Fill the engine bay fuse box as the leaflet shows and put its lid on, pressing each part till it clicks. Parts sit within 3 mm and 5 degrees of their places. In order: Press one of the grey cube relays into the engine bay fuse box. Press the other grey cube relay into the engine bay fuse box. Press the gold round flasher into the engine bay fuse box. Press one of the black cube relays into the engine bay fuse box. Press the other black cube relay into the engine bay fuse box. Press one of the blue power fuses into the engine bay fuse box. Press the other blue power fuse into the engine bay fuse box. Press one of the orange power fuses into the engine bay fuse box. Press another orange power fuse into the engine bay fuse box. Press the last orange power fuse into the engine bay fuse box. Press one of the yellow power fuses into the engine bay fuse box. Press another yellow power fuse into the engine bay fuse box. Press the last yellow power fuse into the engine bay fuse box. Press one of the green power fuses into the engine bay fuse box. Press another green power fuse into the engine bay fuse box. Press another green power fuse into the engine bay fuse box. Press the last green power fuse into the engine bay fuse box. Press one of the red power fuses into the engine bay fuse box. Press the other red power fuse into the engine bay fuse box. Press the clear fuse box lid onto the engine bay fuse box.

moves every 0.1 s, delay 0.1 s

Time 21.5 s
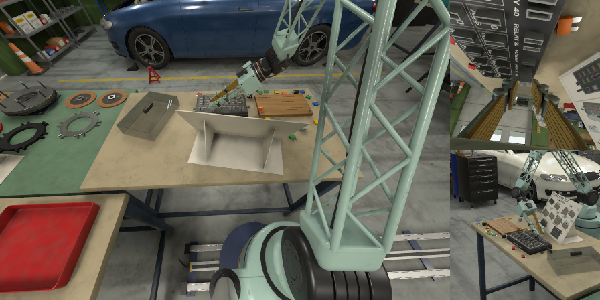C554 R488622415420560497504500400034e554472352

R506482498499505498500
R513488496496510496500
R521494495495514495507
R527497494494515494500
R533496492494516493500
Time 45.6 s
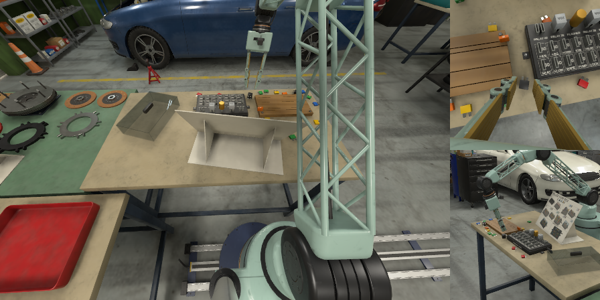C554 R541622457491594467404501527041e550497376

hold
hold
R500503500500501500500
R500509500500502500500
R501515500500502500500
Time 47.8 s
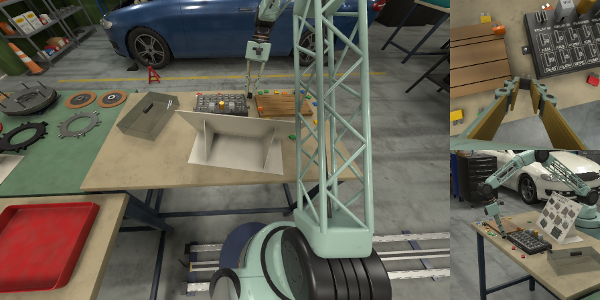C554 R540632457490594468405501530027e550499377

R488468492506510492500
R481466489507512491500
R476466486508512490500
R472467483508513489500
R469469481508513489500
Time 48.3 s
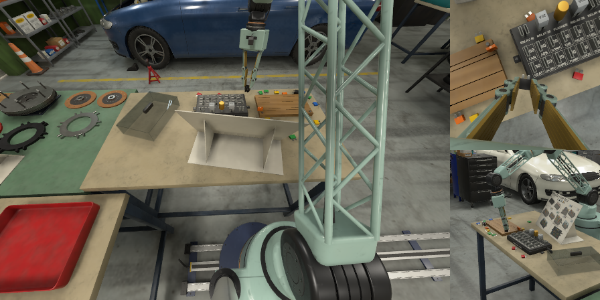C554 R532615452499598481414509549027e540479360

R466473480507513489500
R463476479507513489500
R461479478507514490500
R460482476507514490500
R459487475507514490500
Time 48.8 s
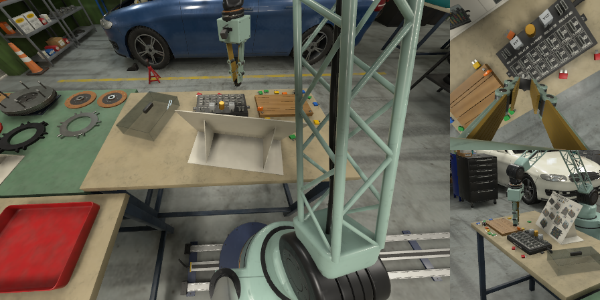C554 R513602441516599494432515571027e525467342

R459491475507513490500
R459495476507513490500
R460498476506514490500
R461504477506514490500
R462508478507514490500
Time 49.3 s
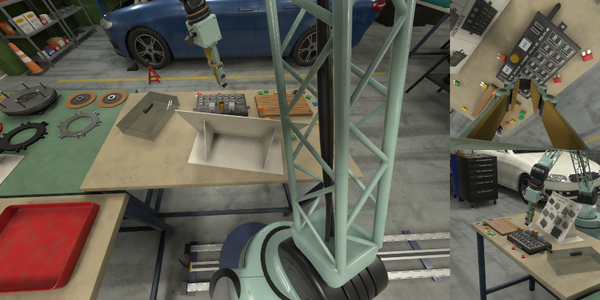C554 R491599428534594502455514588027e508465332

R465511479507514489500
R467515480507514489500
R470520482507513490500
R474523484507513490500
R480524487507513491500
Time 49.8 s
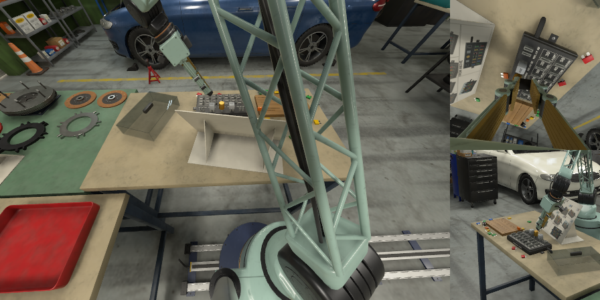C554 R474606417552585504481507598027e488474333

R485524491506511492500
R490522494504508494500
R495519497502504497500
R500513499
hold
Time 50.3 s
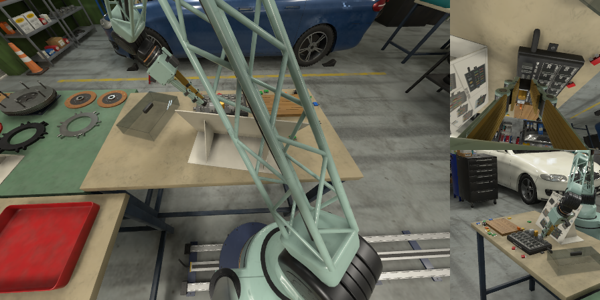C554 R468618414562578502496501600027e477484338

R500501500
hold
hold
R500503500
R501506500
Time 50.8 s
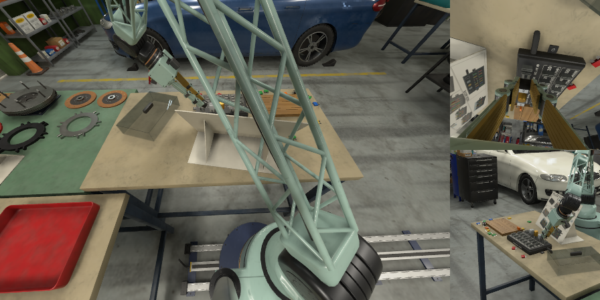C554 R468618414561579502496501600027e477484338

R501507500
R499506500
R496504500
R493504500
R491503500500500500500
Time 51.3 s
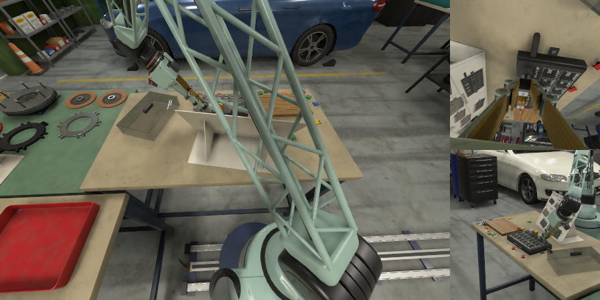C554 R467621414562578502496501600027e476486339

R489503500
R490503500
R490504499501500502490
R493504500
R496504500500500501500
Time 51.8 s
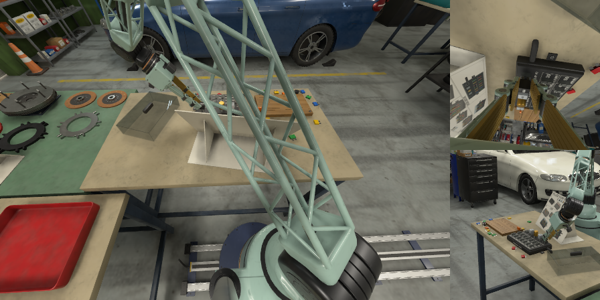C554 R463622414563578502496500600028e473488339

R497506500500500498500
R497508500500500494500
R499511500500500495500
R501513500
R502512500
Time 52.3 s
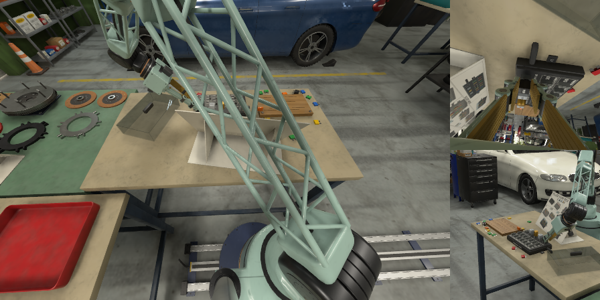C554 R463624414570572502496500600027e467494341

hold
hold
R502504500
R502499500
R502498500
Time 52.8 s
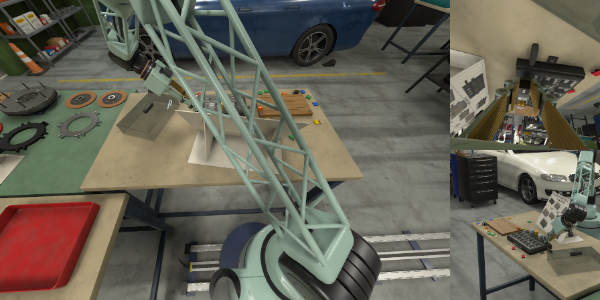C554 R463624414569573503496500600027e468493341

R501498500
hold
hold
R501499500500500498510
R501499500500500499507
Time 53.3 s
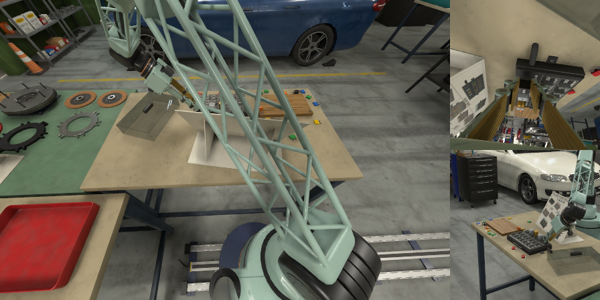C554 R463624414567574502496500600027e469492340

hold
R500499500500500499500
R500494500
R502484501500501501500
R511477504501505504500
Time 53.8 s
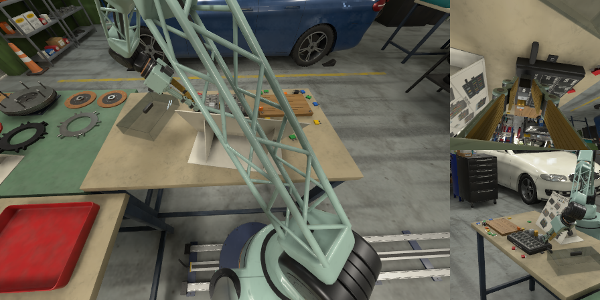C554 R463622414568573502496500600034e470490340

R525477508503510507500
R539481513503513510517
R547484515503514510500
R550487517503515509500
R551490517503515508500
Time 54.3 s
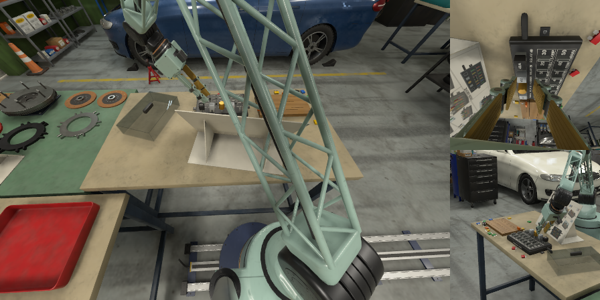C554 R480612419557582494516496599051e491479342

R552492518503515507500
R551493518503514507500
R551496518504514506500
R552496517504514505500
R552497517504513505500
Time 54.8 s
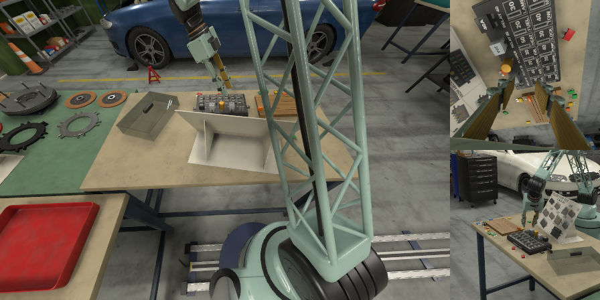C554 R508609429542590486543494590051e513474347

R552499517504513504500
R552499517504513504500
R552500518505513504500
R553500518505513504500
R551502518505513504500
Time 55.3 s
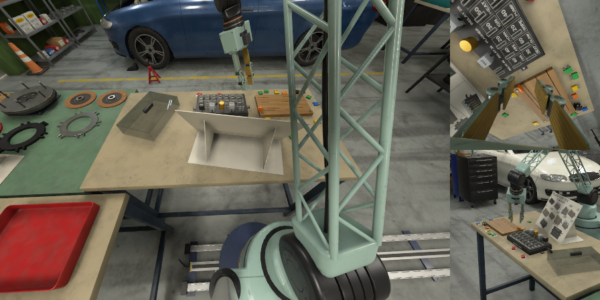C554 R535608438530594483565494576051e533472351

R552503518505513503500
R552504517505513503500
R552505517506512503500
R552506518506512503500
R552505517506512503500
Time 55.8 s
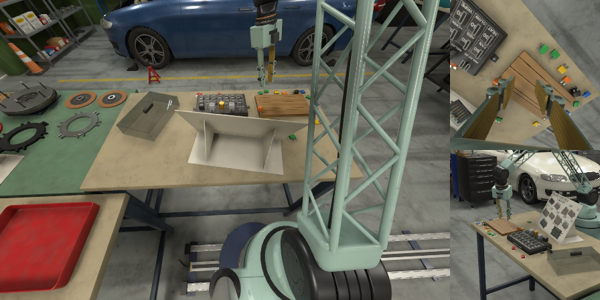C554 R563610447518597484582494558051e552475355

R551507518506513503500
R551508517506513503500
R551510517507513503500
R551512518507512503500
R550514517507513503500
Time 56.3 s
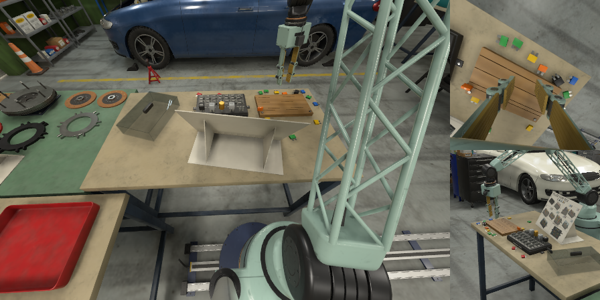C554 R590614456508599490593496535051e570480359

R545517516507513503500
R539517513506512502500
R530515511506509502500
R520513508505507502500
R511508504503505501500
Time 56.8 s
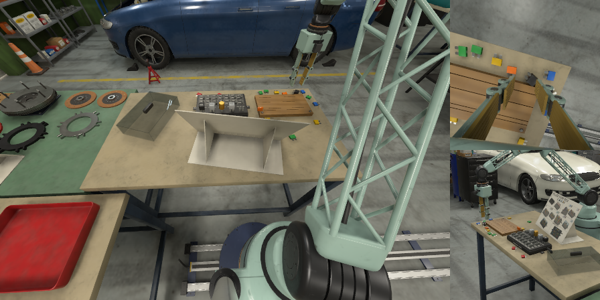C554 R611623463500600498599501515051e584486362

hold
R500501500501500499500
hold
hold
R500507501
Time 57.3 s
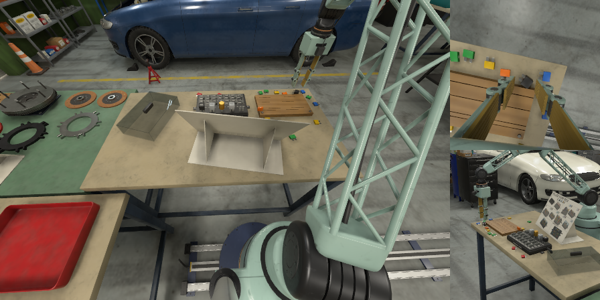C554 R613624463499600500599501512051e585486362

R501514500500502500500
R501521500
R501521499
R500519500
R500514500
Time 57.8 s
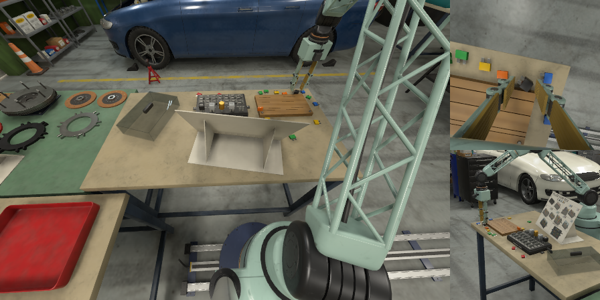C554 R613632463499600499599501510051e586490365

R500509500
R500506500
hold
hold
R500500500500501500467
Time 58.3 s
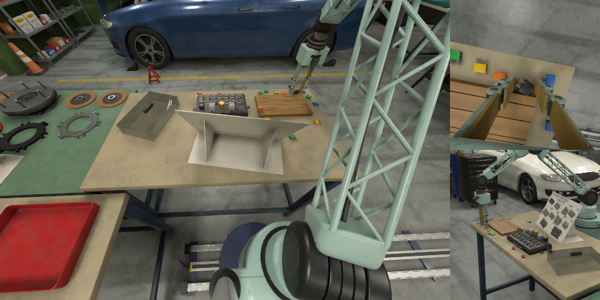C554 R613636463499600500599501510051e586491366

hold
R500500500500500500500
hold
hold
hold
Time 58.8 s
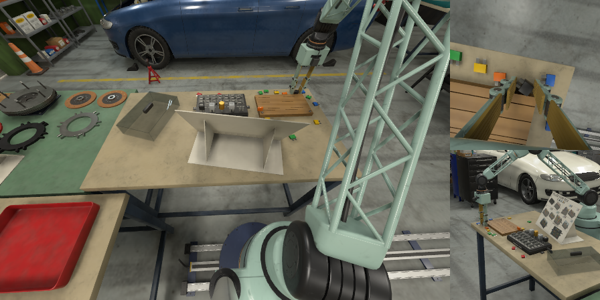C554 R613636463499600500600501510042e586491366

R500498500
R499488499
R498476497
R495469492
R491471487
R486480481
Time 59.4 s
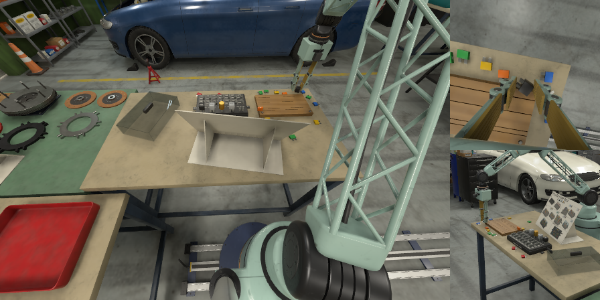C554 R612626461500600501600500510042e584484360

R483490477
R484506478
R487519483
R493523490
R497518495
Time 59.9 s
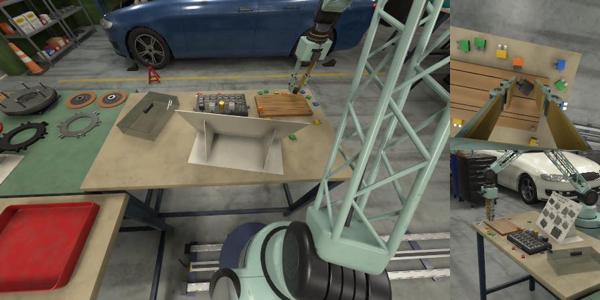C554 R604628451500600500600500510042e580478356

R499509499
hold
hold
R500500500500500500510
R500500500500500500509
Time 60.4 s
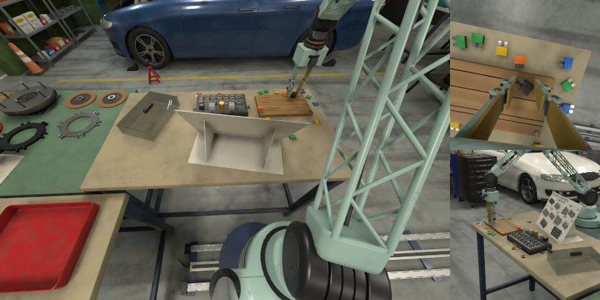C554 R604631451499600500600501510042e580479357

hold
hold
R500498500
R500488500
R500478500501499500500
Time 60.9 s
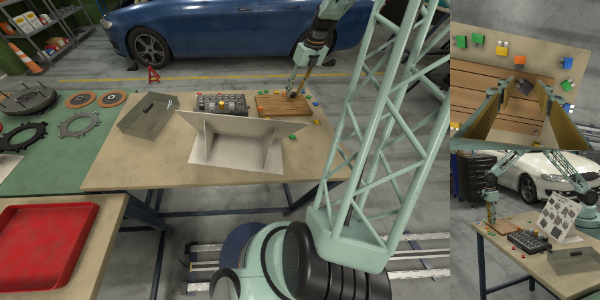C554 R604629450499600500600501510051e580479356

R501477500504496502500
R501483500507492505500
R502491499509488507500
R502493498510487508490
R503495498510487509500
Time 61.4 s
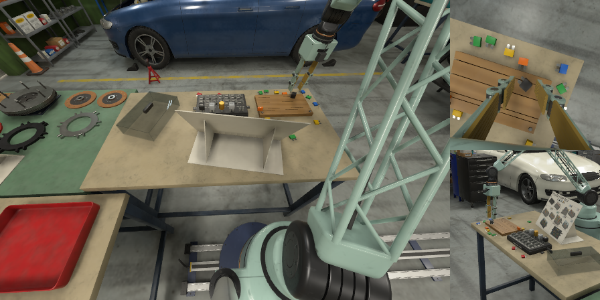C554 R604621450491599511596506526051e583472347

R504496498511487509500
R504496498511486509500
R504497498511486509500
R505498498511487509500
R505499498511487509500
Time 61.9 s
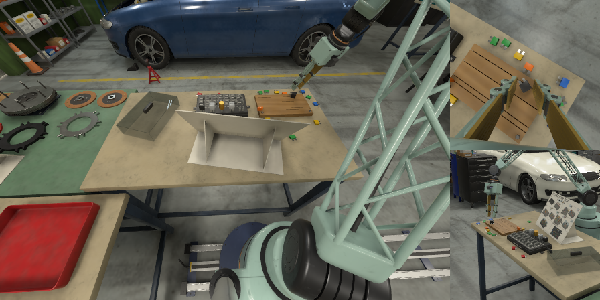C554 R606619449473593525586512550041e592470341

R504500498511486509500
R504501498511486509500
R504501498511487509500
R505501498511487509500
R504502498511486509500
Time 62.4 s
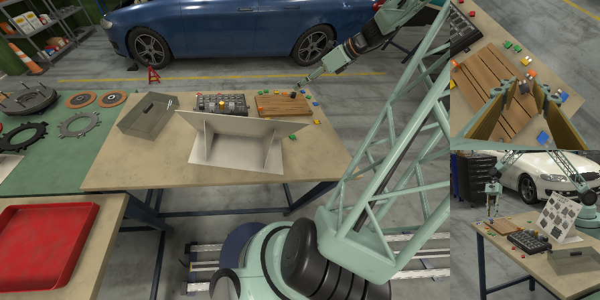C554 R608619448453582533569510572041e604474341

R504503498511486509500
R503503499511487509500
R503504498511487510500
R502505499510488509500
R502505499508490507500
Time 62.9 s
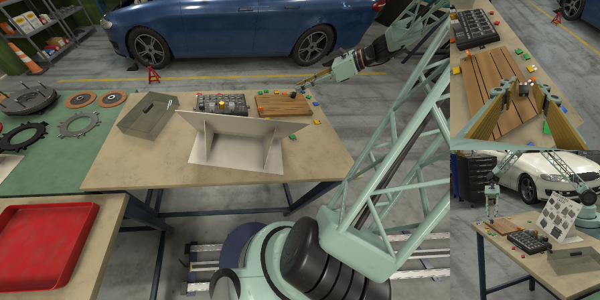C554 R609621447435568534549503587041e616484345

R500504499506492505500
R500502500504495504500
R499502500502497503500
hold
hold
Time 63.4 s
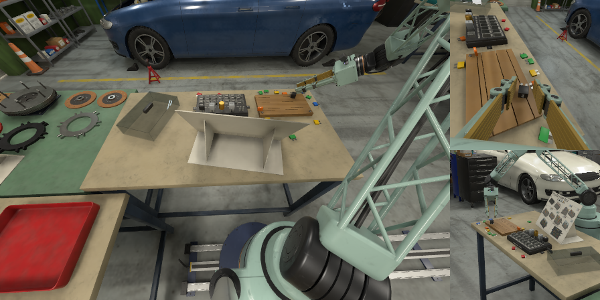C554 R610622447428562532541500591041e621490348

hold
R500506500500499500500
R500512500500498500500
R500517501
R499518501500499500500
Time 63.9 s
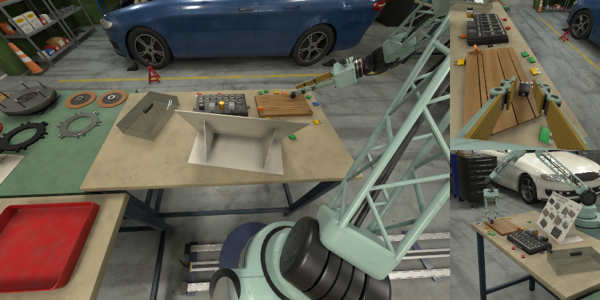C554 R610626447427562531539500592041e623492350

R499517500
R500513500
R500508500
R500505500
R500502500
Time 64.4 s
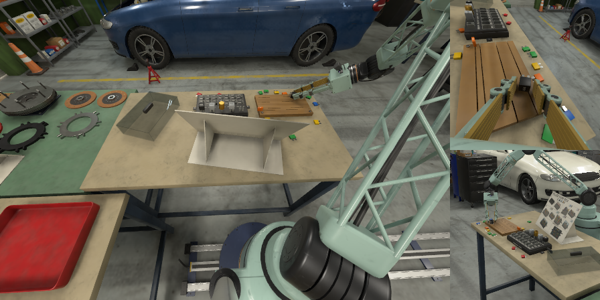C554 R609632447427561530538500592041e624496353

hold
R500501500500500500478
hold
R500500500
hold
hold
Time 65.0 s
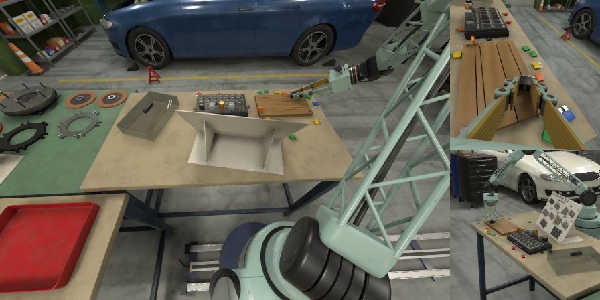C554 R609632447427561530539500592027e624496353

hold
R500499500
R498493499499499498500
R496487498499499495500
R489487496498498489500
R483490494497497485500
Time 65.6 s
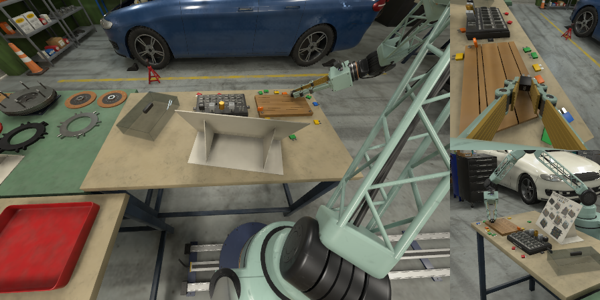C554 R607628446431566529537498593027e619490351

R476492492496496482500
R473491490496496481500
R467490488496496481500
R464490487496496481500
R460491487496495481500
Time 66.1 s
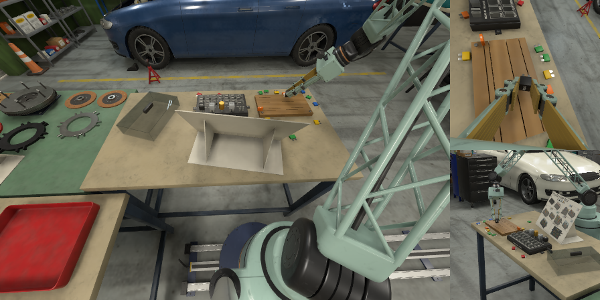C554 R592624441453586521530493595027e595472343

R458491486495495481500
R456491484495496481500
R455491484496496481500
R454492484496496482500
R453493484496496482500
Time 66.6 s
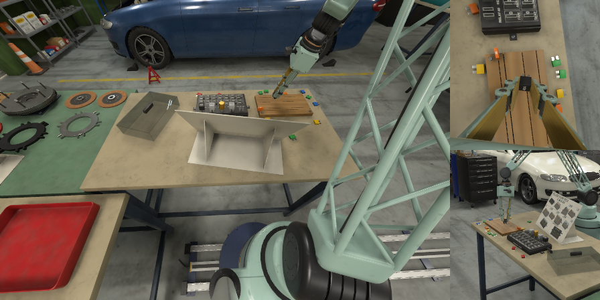C554 R569620433483598513520490598027e568460334

R455494484496496483500
R456494485496496483500
R458495486496496484500
R457495486496496484500
R458496485496496483500
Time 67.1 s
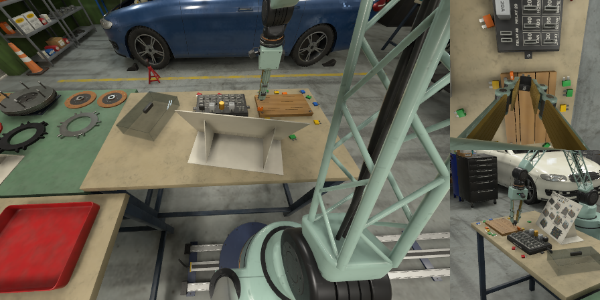C554 R546617425513599507510491599027e544456330

R459497485496497482500
R461498486495497482500
R464499487495496482500
R469501489496496482500
R473502490496497482500
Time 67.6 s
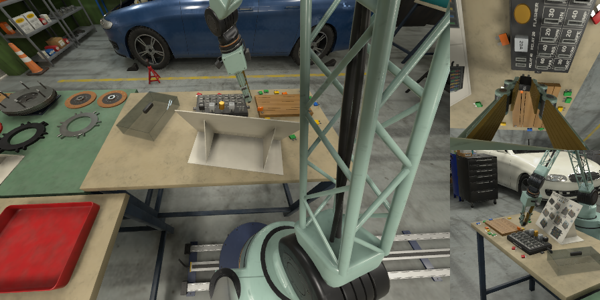C554 R527615418544590504501495600027e521461332

R478503492496497484500
R484504494497497486500
R491506496498498490500
R497511498
R500511499499500498500
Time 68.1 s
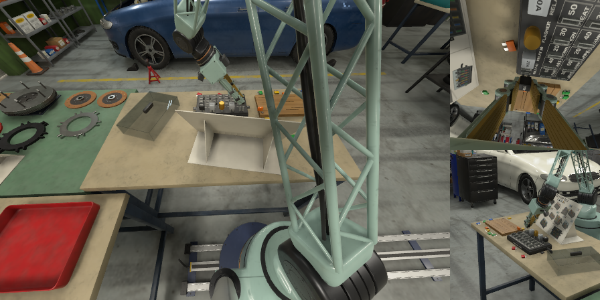C554 R519618416562579503496500600027e506469338

R500506499499500500500
hold
hold
hold
R501503500
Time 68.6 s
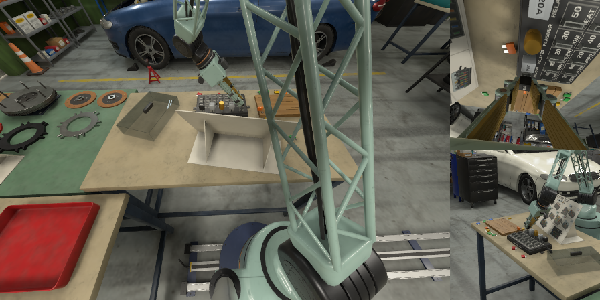C554 R519619416562579502496501600027e505470339

R501506500
R500507501
R499507500
R500507500
R499508500
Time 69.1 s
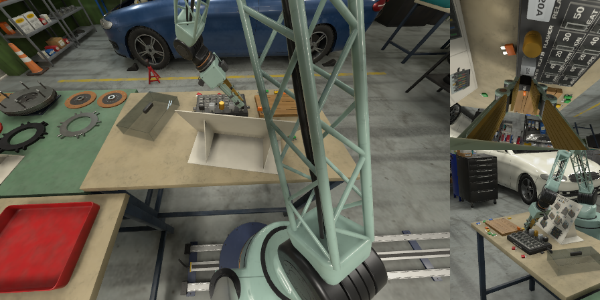C554 R519622416562578502496501600027e504472341

R500509500
R499511500
R500511500
hold
hold
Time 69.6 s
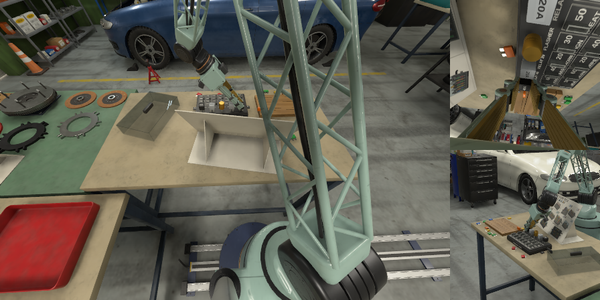C554 R519624416563578502496500600027e504473342

R499503500
R500499500
R500498500
hold
R499498500
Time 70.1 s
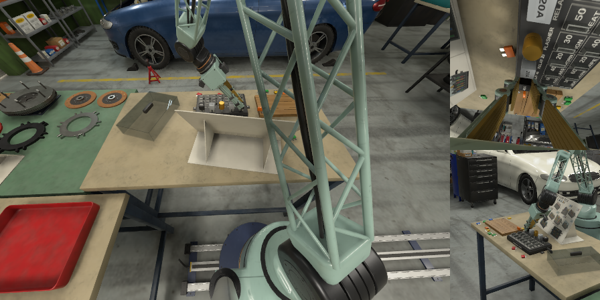C554 R520624416562579502496501600027e505472341

hold
R499498500500500500510
R499498500500500500507
hold
hold
R500499500
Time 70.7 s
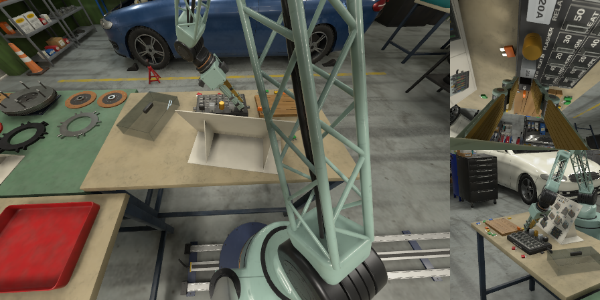C554 R519623416562579502496500600034e505472341

R503490500500499500500
R509482502500498500500
R525484505500497500500
R541494508500495500508
R552499509500496499500
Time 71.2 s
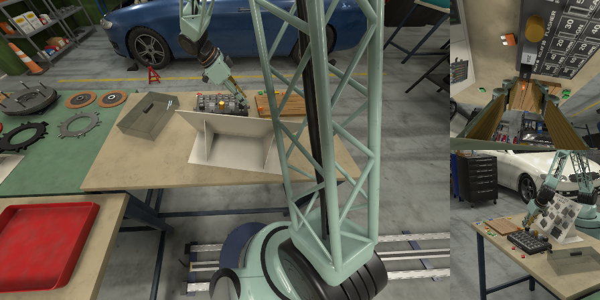C554 R529618418561579505491501600034e511467337

R554500509
R554503511
R555503510
R554504510
R554505510
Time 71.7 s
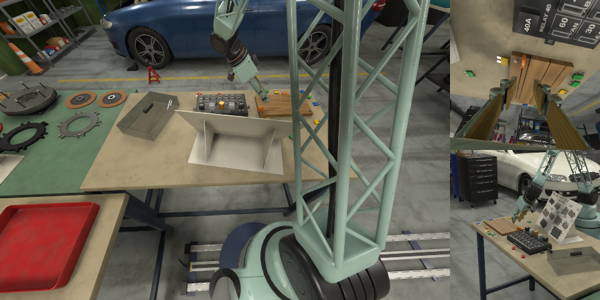C554 R558619423561579505490501599042e527466341

R554505510501501499500
R554505510
R555506510501501499500
R555507510501501499500
R554508510
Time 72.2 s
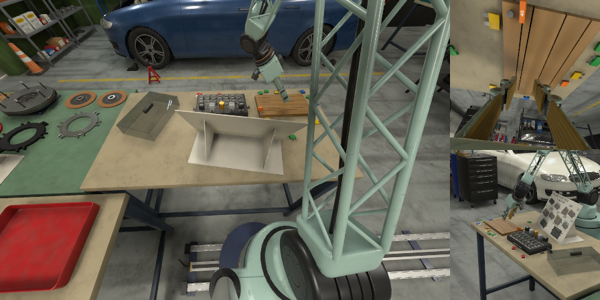C554 R586622428561579504492501600042e543467346

R554508510
R554508510502500499500
R554509510
R553510510502499499500
R552511510501497499500
